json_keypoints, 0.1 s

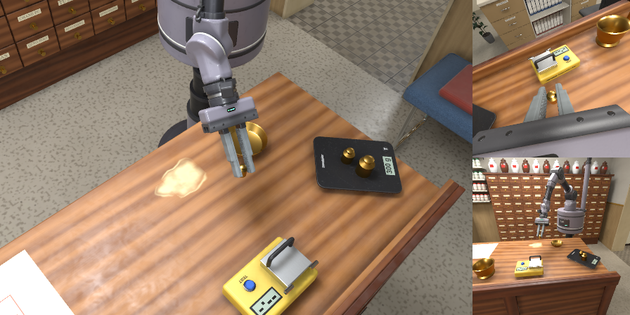R 658 89 1033, 65 34 -68, 47 -88 1, 20. Camera 1257 14 1835, -62 6 -79, -1 100 8
{"arm": {"points": [580.1, 48.8, 1114.7, 648.5, 106.6, 1032.4, 667.1, 71.5, 1032.8]}}

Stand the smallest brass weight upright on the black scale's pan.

{"arm": {"points": [551.5, 85.1, 1114.4, 615.9, 146.0, 1032.2, 632.6, 121.1, 1032.3]}}
